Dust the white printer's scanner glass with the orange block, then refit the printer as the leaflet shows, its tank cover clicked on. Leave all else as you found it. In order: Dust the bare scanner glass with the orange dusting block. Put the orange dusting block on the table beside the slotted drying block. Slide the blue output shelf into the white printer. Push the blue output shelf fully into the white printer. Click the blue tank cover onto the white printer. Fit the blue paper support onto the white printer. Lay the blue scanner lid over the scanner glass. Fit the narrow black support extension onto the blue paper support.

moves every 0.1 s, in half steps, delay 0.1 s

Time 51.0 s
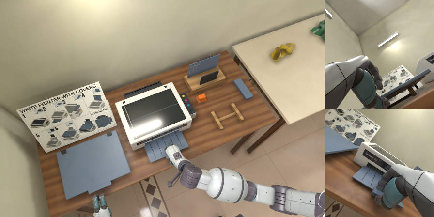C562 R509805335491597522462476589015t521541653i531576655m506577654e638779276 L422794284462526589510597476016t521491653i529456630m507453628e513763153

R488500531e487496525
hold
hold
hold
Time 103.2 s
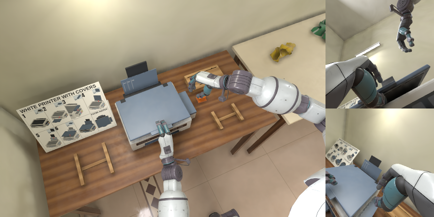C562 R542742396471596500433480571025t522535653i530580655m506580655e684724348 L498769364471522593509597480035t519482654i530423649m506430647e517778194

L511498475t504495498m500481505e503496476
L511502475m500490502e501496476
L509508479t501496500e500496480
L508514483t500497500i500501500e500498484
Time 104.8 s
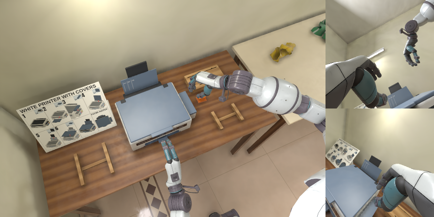C562 R542743396471596500433480571025t522535653i530580655m506580655e684724348 L506758330471523593509597479057t522480653i529403654m506403654e522768160

hold
hold
hold
hold
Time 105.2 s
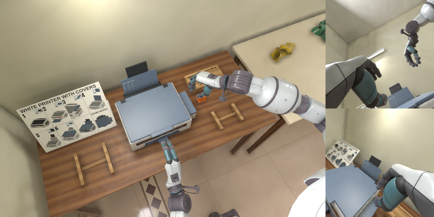C562 R542742396471596500433480571025t522535653i530580655m506580655e684724348 L506758330471522593509597479057t522480653i529403654m506403654e522768160

hold
hold
hold
hold
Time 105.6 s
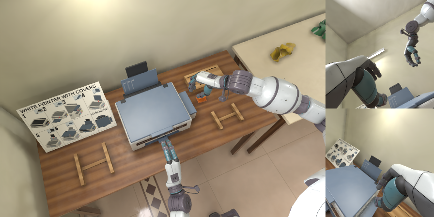C562 R542742396471596500433480571025t522535653i530580655m506580655e684724348 L506758330471522593509597480057t522480653i529403654m506403654e522768160

hold
hold
hold
hold
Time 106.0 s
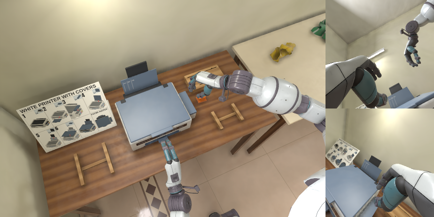C562 R542742396471596500433480571025t522535653i530580655m506580655e684724348 L506758330471522593509597480057t522480653i529403654m506403654e522768160

done
